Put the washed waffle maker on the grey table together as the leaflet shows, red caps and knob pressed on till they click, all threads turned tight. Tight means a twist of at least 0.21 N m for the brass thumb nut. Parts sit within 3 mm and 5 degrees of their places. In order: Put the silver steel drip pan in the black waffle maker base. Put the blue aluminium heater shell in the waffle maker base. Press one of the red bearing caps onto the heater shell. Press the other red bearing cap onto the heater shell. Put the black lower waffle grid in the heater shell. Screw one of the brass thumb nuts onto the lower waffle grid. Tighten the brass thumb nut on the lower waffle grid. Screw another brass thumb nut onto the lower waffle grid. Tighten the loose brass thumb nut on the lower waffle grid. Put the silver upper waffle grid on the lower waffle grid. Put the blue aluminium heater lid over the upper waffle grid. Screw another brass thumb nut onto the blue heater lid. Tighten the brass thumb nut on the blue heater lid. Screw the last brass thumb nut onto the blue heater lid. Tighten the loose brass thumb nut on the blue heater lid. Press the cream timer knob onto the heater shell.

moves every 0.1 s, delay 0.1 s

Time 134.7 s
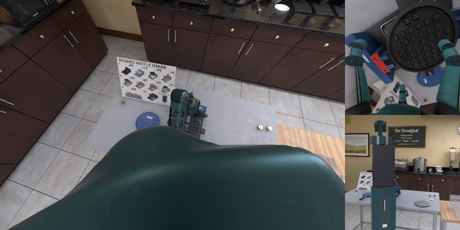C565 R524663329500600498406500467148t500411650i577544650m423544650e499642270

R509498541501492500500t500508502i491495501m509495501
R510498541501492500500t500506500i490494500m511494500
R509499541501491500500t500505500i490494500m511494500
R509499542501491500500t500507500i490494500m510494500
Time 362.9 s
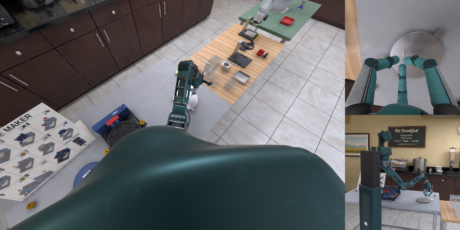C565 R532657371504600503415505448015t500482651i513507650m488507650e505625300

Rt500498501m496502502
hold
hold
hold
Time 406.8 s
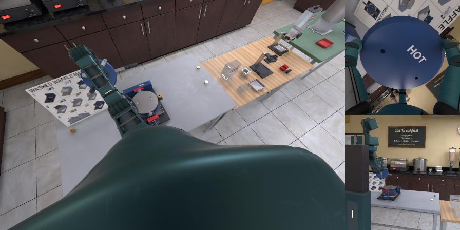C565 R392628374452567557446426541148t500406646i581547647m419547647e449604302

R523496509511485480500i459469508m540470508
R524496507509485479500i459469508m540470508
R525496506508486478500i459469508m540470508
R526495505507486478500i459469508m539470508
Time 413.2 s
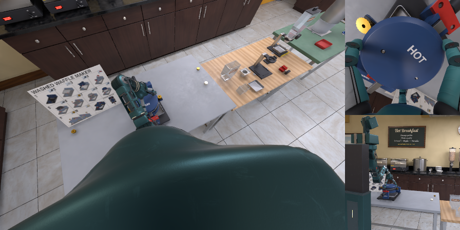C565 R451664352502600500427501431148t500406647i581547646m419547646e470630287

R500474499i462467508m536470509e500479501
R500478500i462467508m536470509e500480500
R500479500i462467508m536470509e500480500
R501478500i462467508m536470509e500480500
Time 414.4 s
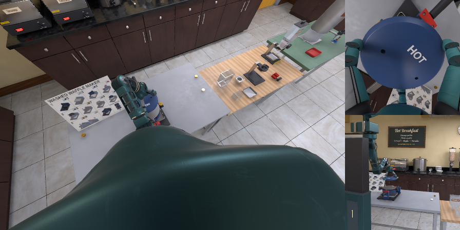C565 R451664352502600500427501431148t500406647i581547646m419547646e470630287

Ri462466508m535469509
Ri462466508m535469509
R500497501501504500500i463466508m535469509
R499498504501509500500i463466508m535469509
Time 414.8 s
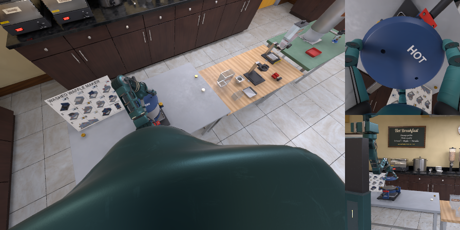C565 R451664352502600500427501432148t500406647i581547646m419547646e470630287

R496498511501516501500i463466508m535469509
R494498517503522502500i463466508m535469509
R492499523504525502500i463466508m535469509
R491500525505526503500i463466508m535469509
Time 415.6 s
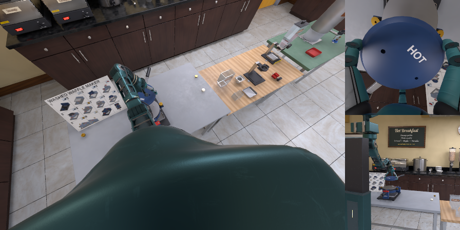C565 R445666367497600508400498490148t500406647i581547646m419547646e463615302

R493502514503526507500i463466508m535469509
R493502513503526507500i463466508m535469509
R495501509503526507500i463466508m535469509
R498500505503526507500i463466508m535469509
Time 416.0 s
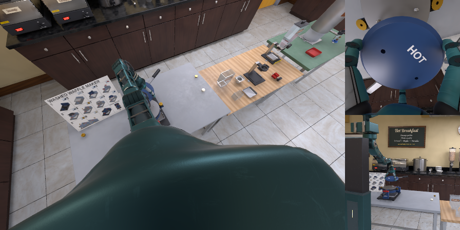C565 R442668373492599514405488529148t500406647i581547646m419547646e461602311

R500499502502526507500t500544508i463466508m534469509
R500499501502526507500i463466508m534469509
R500499501501526507500i463466508m534469509
R501500500500526506500i463466508m534469509
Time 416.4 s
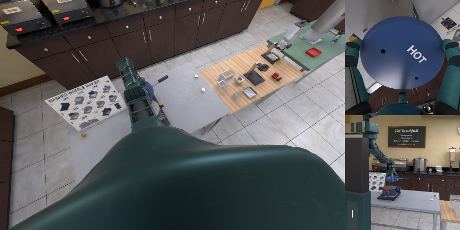C565 R442669374488597520425478562148t500406647i581547646m419547646e463599314

R501500500500526506500i463466508m534469509
R501501499499526506500i463466508m534469509
R501501498498526506500i464466508m534469509
R500500498497526505500i464466508m534469509
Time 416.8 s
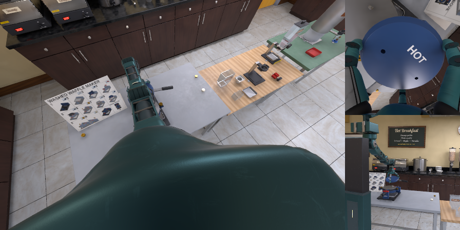C565 R442670374488596524457474586148t500406647i581547646m419547646e466600315

R501502497497526505500i464466508m534469509
R502502498496526505500i464466508m534469509
R503503496495526504500i464466508m534469509
R503502497495526503500i464466508m534469509
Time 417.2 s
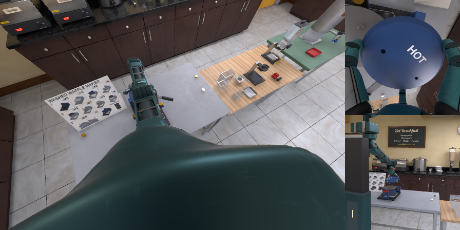C565 R442672374490597522496477597148t500406647i581547646m419547646e469600316

R503504493495526504500i464466508m534469509
R504502489495526504500i464466508m534469509
R505502485494526504500i464466508m534469509
R505501484494525504500i464466508m534469509
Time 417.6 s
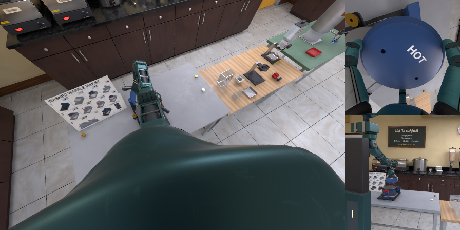C565 R444674370493598518535485593148t500406647i581547646m419547646e474606314

R506503483495525504500i464466508m534469509
R507505482495524503500i464466508m534469509
R509506477493520501500i464466508m534469509
R511507473491513499500i464466508m534469509
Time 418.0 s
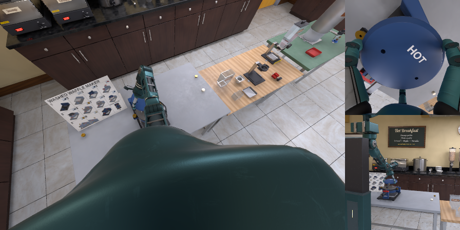C565 R446676363494599512566495575148t500407647i581547646m419547646e479618306

R512509474491506498500i464466508m534469509
R510510480493502498500i464466508m534469509
R505507488495500498500i464466508m533469509
R502503495i464466508m533469509
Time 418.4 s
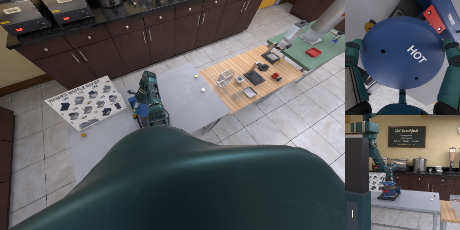C565 R451681353497600502573501569148t500407647i581547646m419547646e482624301

Ri464466508m533469509
Ri464466508m533469509
Ri464466508m533469509
Ri464466508m533469509
Ri464466508m533469509
Ri464465508m533469509
Ri464465508m533469509
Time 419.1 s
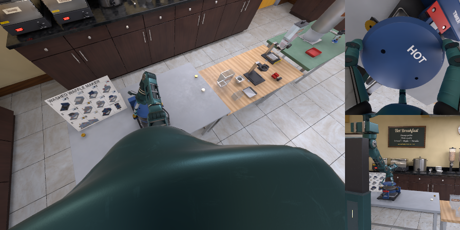C565 R451681353498600501572501569148t500407647i581547646m419547646e482624300

Ri464465508m533469509
Ri464465508m533469509
R500500499i464465508m533469509
R501504499499499499500i464465508m533469509
R501507499i464465508m533469509
R500507500499500500500i464465508m533469509
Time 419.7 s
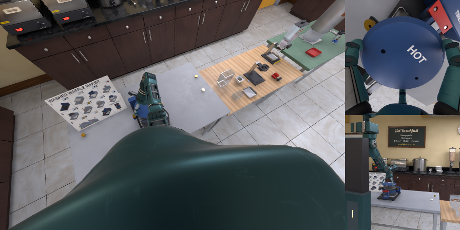C565 R451683352498600500572501570148t500407647i581547646m419547646e482624301

R500504500i464465508m533469509
Ri464465508m533469509
Ri464465508m533469509
Ri464465508m532469509
Ri464465508m532469509
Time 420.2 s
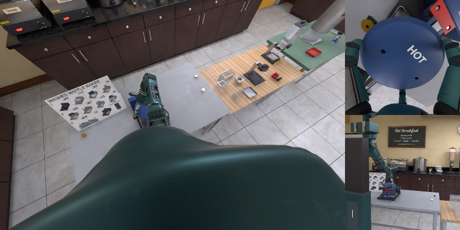C565 R451685353498600499572502569148t500407647i581547646m419547646e482623301

R500502499i465465508m532469509
R500507499i465465508m532469509
R500510499i465465508m532469509
R500509500i464465508m532469509
R500507500t500545508i464465508m532469509
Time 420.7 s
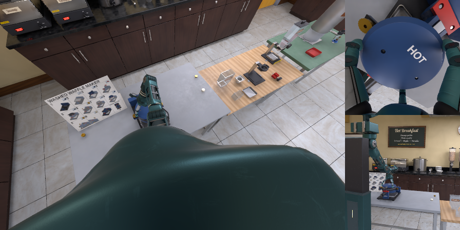C565 R451688352498600499572502569148t500407647i581547646m419547646e482623301

R501505500i464465508m532469509
R501502499i464465508m532469509
Ri465465508m532469509
Ri464465508m532469509
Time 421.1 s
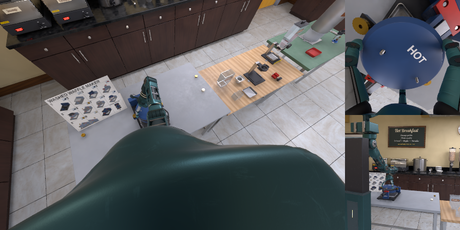C565 R451691353498600499572502569148t500407647i581547646m419547646e482623302

R500499500i464465508m532469509
Ri464465508m532469509
R500499500i464465508m533468509
Ri464465508m533468509
Ri464465508m533468509
Ri464465508m533468509
Ri464465508m533468509
R500501500t500540509i464471509m533475509
Rt500518506i485487507m513488506
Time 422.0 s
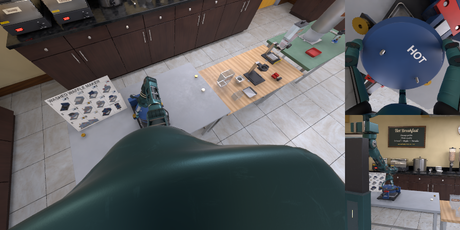C565 R451691353499600499572502569148t500407647i581547646m419547646e481623302

Rt500499500i501500500m499500500
Rt500499499i501501499m499500499
R500500500t500499499i501501499m499501499
R500492499t500499499i501501499m499501499
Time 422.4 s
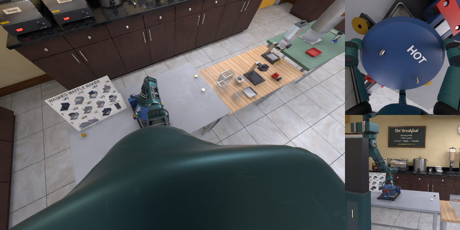C565 R451691353498600499572502569148t500404645i583548645m417548645e481622303

R500482500501500500500t500497497i503502497m497502497
R498473505503502501500t500490492i510506493m490506494
R494467511505504502500t500487489i510506493m490506493
R494469513505505503500t500491492i508505495
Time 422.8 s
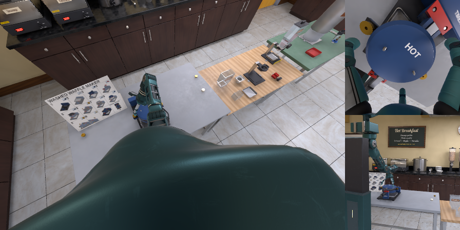C565 R450683354497600503573500568148t500398640i588551641m411552641e482624301

R495475510504504502500t500496497
R497485505502503501500i502501499
R498494502
hold
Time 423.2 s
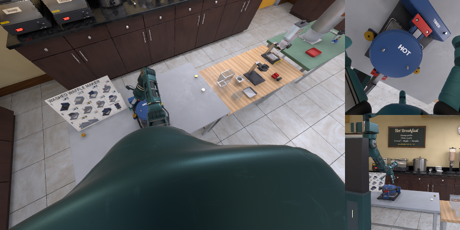C565 R448674358495600508577499564148t500391635i594555637m407554638e482624301

Rm498501499
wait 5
B501500502
B505500510
B511500523
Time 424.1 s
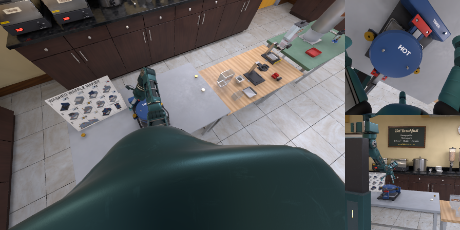C565 R448674358495600508577499564148t500391635i595555637m405555637e482623302

R498501501 B519501540
B525501555
B531502568
R498501502500499500500 B535503578
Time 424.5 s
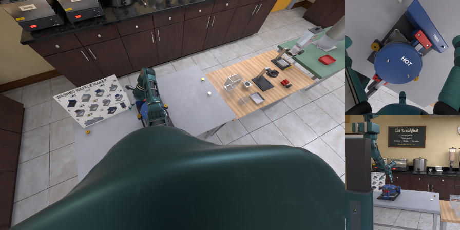C565 R448674358495600508577499564148t500391635i595555637m405555637e481624302

R498500500 B538504585
B539504585
B539504582
B537504578
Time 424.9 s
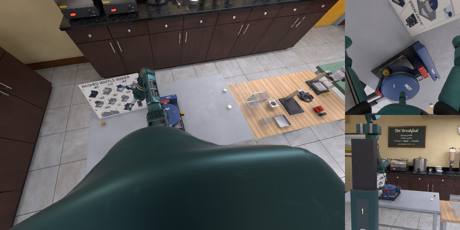C565 R448674358494600508576499565148t500391635i595555637m405555637e481623301

B534504572
B530504562
B524503548
R501499499 B517502532
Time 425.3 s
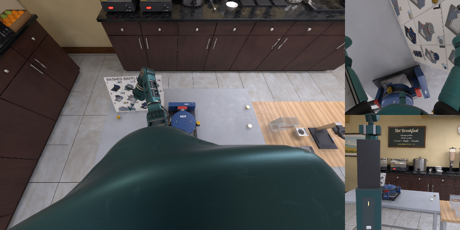C565 R448674358495600508576499565148t500391635i595555637m405555637e481623301

B510502517
R503499499
R503499499
R502499499500501500500
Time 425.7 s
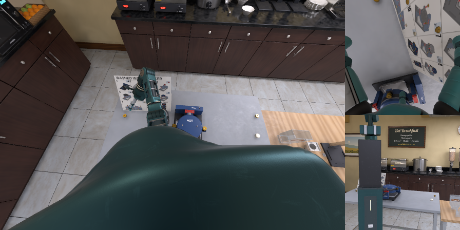C565 R448674358495600508576499565148t500391635i595555637m405555637e482623301

hold
hold
hold
hold
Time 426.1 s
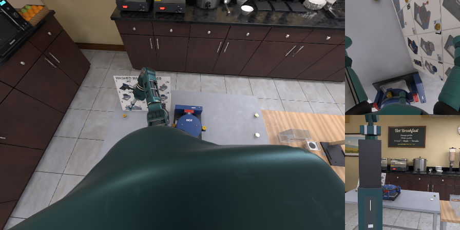C565 R448674358495600508577499564148t500391635i595555637m405555637e481623302

hold
R494500507503495501500t500503502i498499501m502499501 B500500500
R486501514507488502500t500509508i492496505m508495505
R480502516508478501500t500513510i489494508m511494508
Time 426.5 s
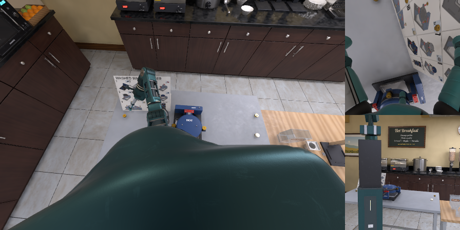C565 R447674359494599509575499566148t500392635i594554638m405555637e481623303

R478504512507470499500t500511509i489494508m511494508
R478504509506463497500t500511507i492495506m509495506
R479504506506459496500t500509506i491495507m510494507
R480502502506458495500t500509506i489493507m511494507
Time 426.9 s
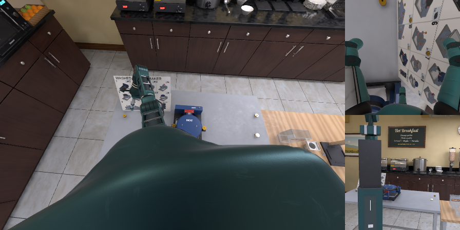C565 R439676365489598516542490590148t500405646i583548646m417548646e474613309

R481501497506458495500t500508504i489493505m509495505
R483500492506458495500t500508502i488493503m510494503
R484499490506457495500t500508501i491495501m509495501
R485498489505457495500i490494500m511494500
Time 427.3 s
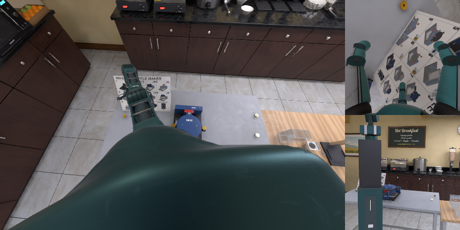C565 R431677364486598517481481596148t500416652i570540652m428541652e463602313

R486498490504457494500t500505500i490494500m510494500
R487499489502457493500t500506500i490494500m510494500
R487499490502457492500t500509500i490494500m510494500
R487499489501457492500t500510500i490494500m510494500
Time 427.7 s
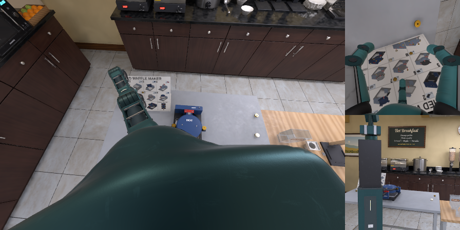C565 R425676359484598513426480564124t500424653i558533653m441534652e456601309

R487500488499457491500t500509500i490494500m510494500
R488500487498457491500t500509500i490494500m510494500
R487500487497458491500t500509500i490494500m510494500
R486503489497458492500t500509500i490494500m510494500
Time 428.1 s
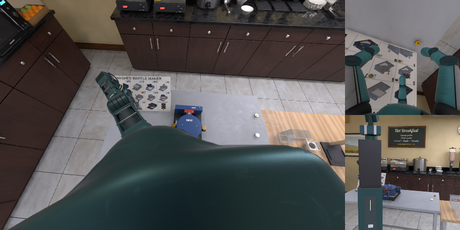C565 R420676354491599504401490507098t500436653i546527653m453527652e448601304

R482503494498457494500t500509500i490494500m510494500
R480506497499456496500t500510500i489494500m510494500
R476507501500456498500t500510500i490494500m510494500
R475508502501457499500t500511500i495497500m504497500
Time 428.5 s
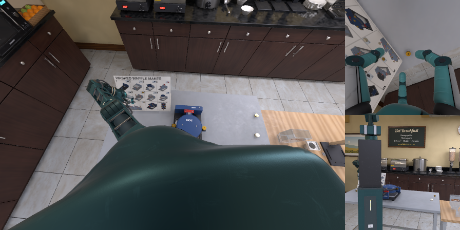C565 R413677351500600498415499447072t500447653i534520653m465520653e443603298

R476507503501457500500t500512500i496498500m505497500
R478505501501457501500t500512500
R480504499501456502500t500502499i498499499m502499499
R482504497500457502500t500509497i487492495m514492495
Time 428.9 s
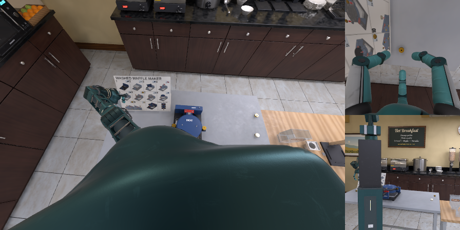C565 R403680352502600499464500407053t500462653i528516653m471517653e443608293

R483504497500461502500t500503500i499500500m501500500
R487504499500469502500
R491505499500479502500i505503502m495503502
R495503500500489501500t500502500i503502501m497502501
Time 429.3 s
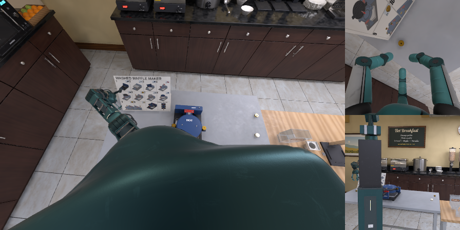C565 R396682351501600500519500402043t500467652i524514652m476514651e447615290

hold
Rt500502500
hold
hold
hold
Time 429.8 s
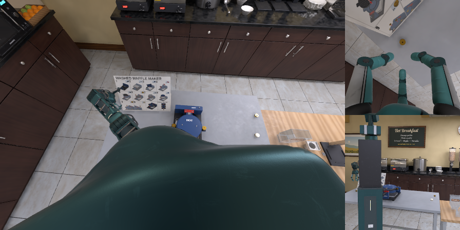C565 R394682351500600500529500404046t500469653i527515653m473516652e448616290

R500502500
R500506500e501508500
R500513500e501516500
R501521500e501522500
R500526500e500521500
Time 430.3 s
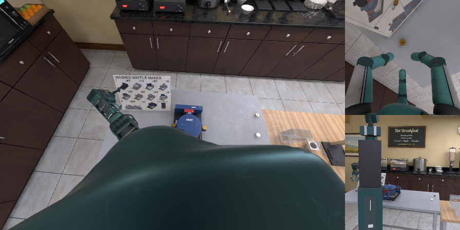C565 R394682350500600500528500404046t500469653i527515653m473516652e448616290

R500527500e499521501
R499525500e499521500
R500522500e500522500
R500520500e501522500
